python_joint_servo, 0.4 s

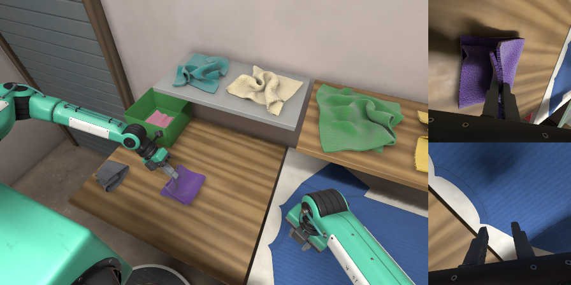R joints 68 86 -86 122 -101 76 -115, 415 -455 130, 0 -1 -100, -47 -88 1, 36. L joints 74 38 -104 109 86 -34 65, 490 12 71, 0 -64 -77, 0 -77 64, 5. Torso joints 690. Base. Camera 119 -328 808, 60 27 -75, 41 -91 -1
right.servo_j([1.190, 1.509, -1.499, 2.121, -1.766, 1.327, -2.015])
right.gripper.move(0.036)
left.servo_j([1.290, 0.659, -1.820, 1.897, 1.493, -0.597, 1.137])
left.gripper.move(0.005)
torso.move(0.690)
base.move(0.000, 0.000, 0.000)

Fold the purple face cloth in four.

left.servo_j([1.202, 0.710, -1.798, 1.859, 1.584, -0.515, 0.949])
left.gripper.move(0.004)
